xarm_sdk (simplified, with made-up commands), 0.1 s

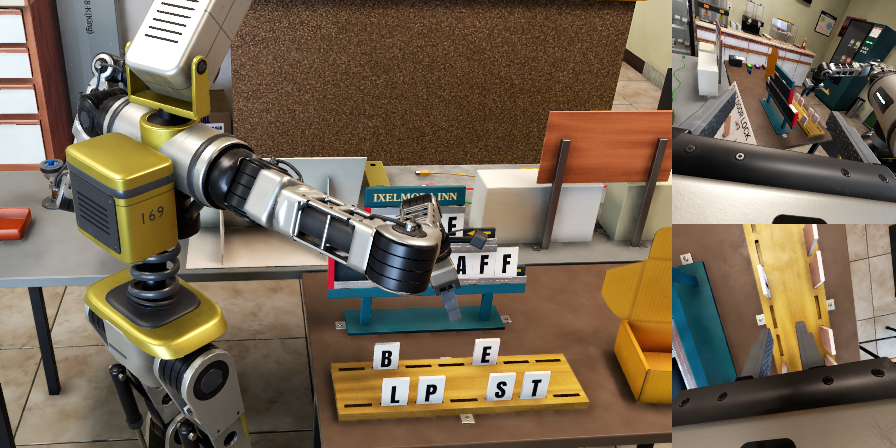R 324 -436 970, 22 -28 -93, -65 -76 8, 29. L 269 241 1222, 38 -92 -7, -92 -39 8, 110. Base. Camera -680 -1042 1804, 64 58 -50, 68 -73 4
right.set_servo_cartesian([323.8, -435.9, 970.1, 175.3, -20.4, -38.8])
right.set_gripper_position(220)
left.set_servo_cartesian([269.5, 241.3, 1222.3, 130.4, -83.9, -17.7])
left.set_gripper_position(850)
base.move(0.0, 0.0, 0.0)

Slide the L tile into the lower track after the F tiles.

right.set_servo_cartesian([277.0, -433.4, 954.9, 176.8, -19.8, -39.6])
left.set_servo_cartesian([269.7, 241.5, 1222.3, 130.5, -83.9, -17.8])
